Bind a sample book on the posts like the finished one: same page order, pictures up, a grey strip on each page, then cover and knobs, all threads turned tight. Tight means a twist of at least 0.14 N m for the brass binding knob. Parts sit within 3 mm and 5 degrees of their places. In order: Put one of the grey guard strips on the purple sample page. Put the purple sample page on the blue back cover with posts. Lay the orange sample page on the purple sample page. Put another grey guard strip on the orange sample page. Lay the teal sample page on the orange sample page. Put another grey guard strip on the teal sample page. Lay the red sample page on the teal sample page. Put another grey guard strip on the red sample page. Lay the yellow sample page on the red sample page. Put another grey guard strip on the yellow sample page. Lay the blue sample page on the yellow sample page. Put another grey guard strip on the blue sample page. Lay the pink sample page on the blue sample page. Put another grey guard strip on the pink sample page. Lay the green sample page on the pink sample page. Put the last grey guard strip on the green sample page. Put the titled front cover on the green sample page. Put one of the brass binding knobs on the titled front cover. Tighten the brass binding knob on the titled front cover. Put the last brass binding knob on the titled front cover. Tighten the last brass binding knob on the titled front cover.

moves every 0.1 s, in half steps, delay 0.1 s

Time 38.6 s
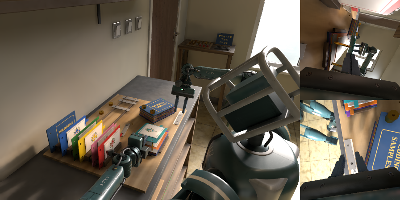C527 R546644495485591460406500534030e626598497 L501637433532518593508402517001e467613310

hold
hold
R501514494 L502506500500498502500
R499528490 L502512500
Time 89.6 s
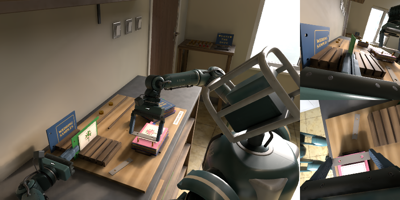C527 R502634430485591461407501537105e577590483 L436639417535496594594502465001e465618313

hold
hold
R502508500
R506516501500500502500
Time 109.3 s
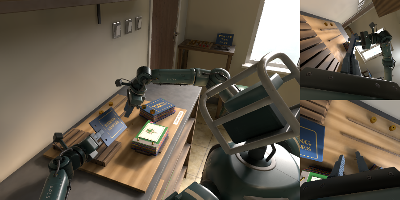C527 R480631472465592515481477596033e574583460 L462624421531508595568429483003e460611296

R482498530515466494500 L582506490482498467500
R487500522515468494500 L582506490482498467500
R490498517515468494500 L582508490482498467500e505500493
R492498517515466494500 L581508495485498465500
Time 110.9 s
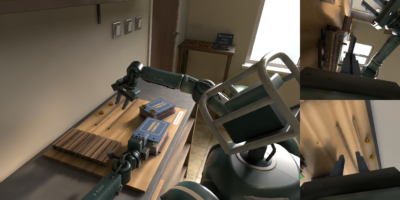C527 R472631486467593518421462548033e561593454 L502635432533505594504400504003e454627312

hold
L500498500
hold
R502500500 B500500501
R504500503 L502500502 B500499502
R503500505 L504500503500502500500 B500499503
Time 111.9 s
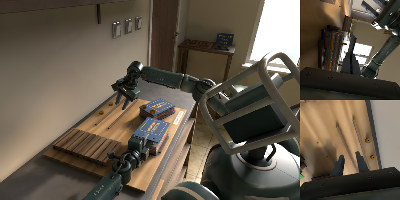C527 R472631486467593518420462548033e561593456 L502635432533505594504400504003e455627312

R509500509500504500500 L503500507 B500497509
R511500510500504500500 L505498507502504498500 B500497510
R515500510500504500500 L507500507502504500500 B500497510
R514498512500504500500 L505500507500504500500 B500497511
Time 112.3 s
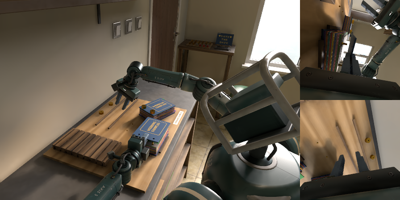C527 R472631486467593518421462548033e562592458 L502635433533505594504400504003e457627311

R516498514500504500500 L507500507500506500500 B500496512
R518500515500506500500 L509498509500506500500 B500496513
R518502515500506500500 L509498509500504500500 B500496513
R518500515500506500500 L509500509500506500500 B500495514
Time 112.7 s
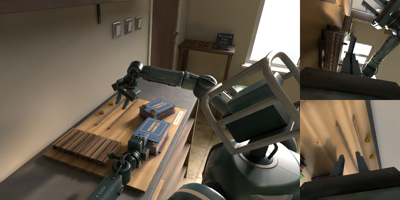C527 R472631486467593518421462548033e563591462 L503634433533505594504400504003e460627310

R520500517500506500500 L509500509500506500500 B500495515
R523500520500506500500 L508500511500506500500 B500495517
R523500520500508500500 L508500511500508500500 B500495517
R523500520500508500500 L510500512500508500500 B500494518
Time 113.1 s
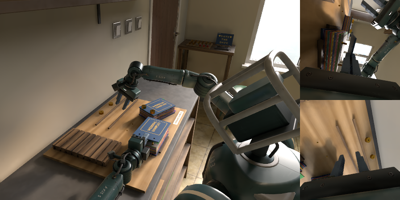C527 R472631486467593518421462548033e564590466 L502635432533505594504400504003e463627309

R525500520500508500500 L512498512500506500500 B500494518
R527500520500508498500 L512500514500508500500 B500494519
R525500522500508498500 L510500514502508500500 B500494520
R527500524500508500500e524488514 L510500514502508500500 B500494521
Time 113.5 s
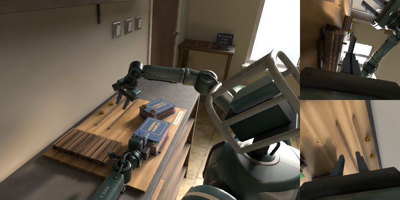C527 R473631486467593519421463548033e564588471 L503635433534505594504400504003e467628308

R529500522500508500500 L512500514500508500500 B500493521
R529498522500508500500 L514498514500508498500 B501493521
R529500524500508500500 L512500514500508498500 B501493522
R529500524500508500500 L512500514500510500500 B500493523
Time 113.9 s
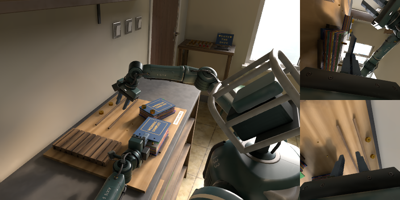C527 R473631486467593519421462548033e565586474 L503635433533505594504400504003e470628308

R531500525500510500500 L514498514500510500500 B500493523
R533500527500510500500 L514498516500510500500 B500493523
R531500527500510500500 L514500516500510500500 B500492523
R533500527500510500500 L514500516500510500500 B500492524
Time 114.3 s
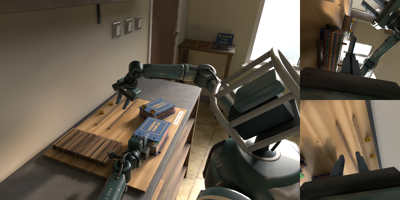C527 R473631486467593519421462548033e565585479 L503634433534505594504400504003e475628307

R535500527498510500500 L514500516500508500500 B500492524
R533500527498510500500 L514500516502510500500 B500493525
R533500527500510500500 L516500516502510500500 B500492525
R533500525500510500500 L514500514500510500500 B500492525
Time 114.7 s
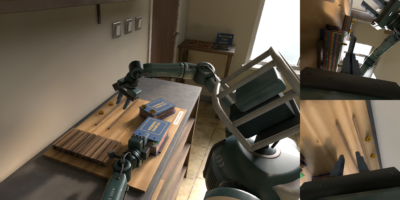C527 R473631486467593518421462548033e565585485 L503635433534505594504400504003e480629307

R535500527500510498500 L514500516500510500500 B500492525
R535500527500510498500 L514498516500510500500 B500492525
R533500527500510500500 L516498516500510500500 B500492525
R534500529500510500500 L516500516500510500500 B501492525
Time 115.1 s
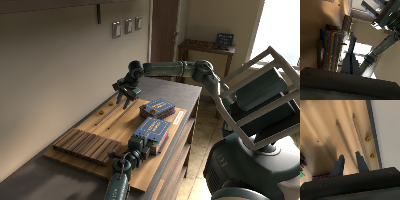C527 R473631486467593518421463548033e564584490 L503635433534505594504400504003e485629306

R535500527500510500500e532492515 L514500516500510500500 B501492525
R533500527500510500500 L512500516500510500500 B500492525
R533498527500510500500 L516500516500510500500 B500493524
R533500527500510500500 L516500516500508500500 B500493524
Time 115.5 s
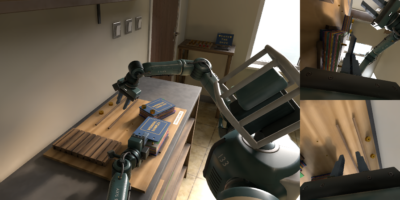C527 R473631487467593518421462548033e563583496 L503635433534505594504400504003e491629307

R533500525500510500500 L514500516500510500500 B500492524
R533500525500510500500 L514498516502510500500 B500492524
R533500527500510498500 L514498516502510500500 B500493524
R531500527500510498500 L512500514500508500500 B500493524
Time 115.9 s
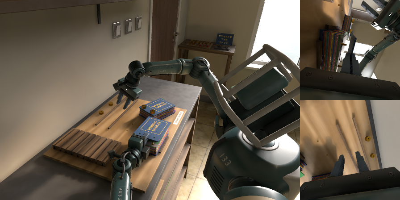C527 R473631487467593518421462548033e561584501 L503634433534505594504400503003e496630308

R531500525500510500500 L514500514500508500500 B500493523
R531500525500508500500 L514500516500510500500 B500493522
R529500524500508500500 L512500514500510500500 B500493522
R529500522500510500500 L512500512500508500500 B500493522
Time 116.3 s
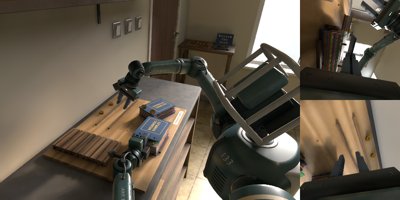C527 R473631487467593518421462548033e560585505 L503635433534505594504400504003e500630308

R527500522500510500500 L512500514500508500500 B500493521
R527500522500508500500 L512500514500508498500 B500493520
R527500522500508500500 L512500514500508498500 B501494519
R525498520500508500500 L510500512500508500500 B501494519
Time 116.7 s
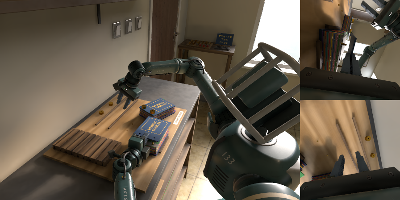C527 R473631487467593518421462549033e558587510 L503635433534505594504400504003e505630310

R523500520500506498500e521500509 L510500512500508500500 B500494518
R523500520500506498500 L510500512500506500500 B500495518
R524500518500506500500 L510498512502506500500 B500495517
R520500517500508500500 L509498509502506500500 B500495516
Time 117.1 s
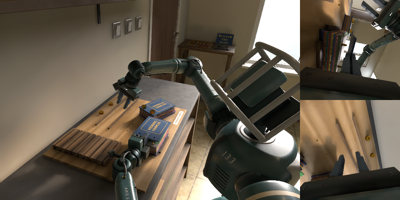C527 R473631487467593518421463548033e556588513 L503635433534505594504400504003e508630311

R520502519500508500500 L508500511500506500500 B500495515
R520500517500506500500 L509500509500506500500 B500495515
R518500515500504500500 L509500509500506500500 B500496514
R516500512500504500500 L507500509500506500500 B500496513
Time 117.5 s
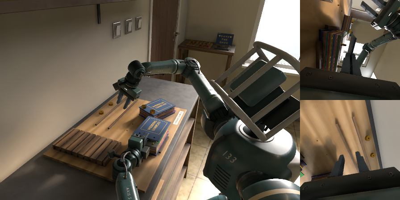C527 R473631487467593518421463549033e554589515 L503635433534505594504400503003e510630312

R516500512500506500500 L505500507500504500500 B500496511
R514500512 L507500507500504500500 B500496511
R512500512500504500500 L507500507500504500500 B500497510
R511500510500504500500 L505500505500504500500 B500498509
